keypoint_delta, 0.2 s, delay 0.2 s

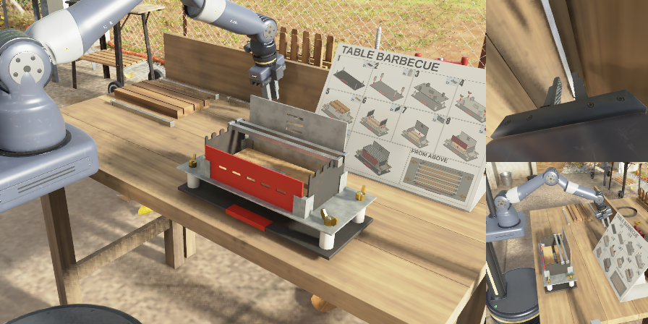R 93 521 1458, 18 96 22, 61 -29 74, 24. Base. Camera 582, 1 45 89, 100 -2 0

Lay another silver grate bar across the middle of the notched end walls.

R505528505503499502502498501 B500500500
